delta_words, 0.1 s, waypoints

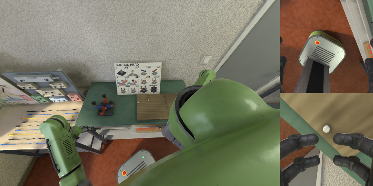R 461 684 493, -1 100 -1, -77 0 64, 18, tips 19 -17 131, 18 17 131, -18 17 131, -18 -18 131. L -389 675 145, 0 100 0, 44 0 90, 126, tips 18 74 147, 18 -74 147, -18 -74 147, -18 74 147. Base. Head -35 52. Camera 746, 0 79 62, 100 0 0

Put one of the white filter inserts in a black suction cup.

R right 2 away 1 tipright 1t500500499i500499499m500499499r500501499 L left 1 tipaway 0 B500500500 E502500
